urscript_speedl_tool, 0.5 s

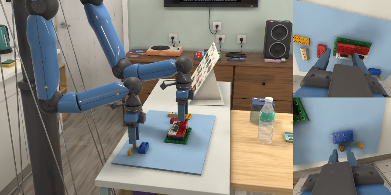R -61 651 1334, 0 100 0, -27 0 -96, 30. L 150 610 1484, 0 100 -1, -27 -1 -96, 72. Base. Camera 700, -1 33 94, 100 2 0

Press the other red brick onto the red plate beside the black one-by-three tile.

speedl(in_tool([0.000, 0.000, 0.000, 0.00, 0.00, 0.00]), a=5) # right
rq_move(174) # right
speedl(in_tool([-0.075, -0.156, 0.031, 0.00, 0.00, 0.11]), a=5) # left
rq_move(147) # left
set_base([-0.001, 0.000, 0.000])
